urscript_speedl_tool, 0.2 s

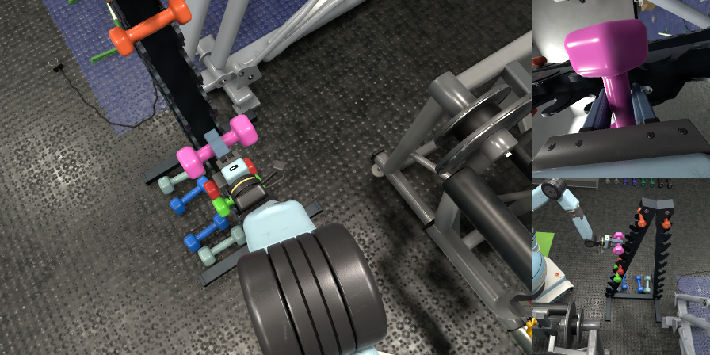R -176 834 382, -53 11 84, 6 99 -9, 34. Camera 1739, -7 94 33, 100 7 0

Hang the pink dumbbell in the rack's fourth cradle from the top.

speedl(in_tool([0.000, 0.012, 0.113, 0.00, 0.00, 0.00]), a=5)
rq_move(252)
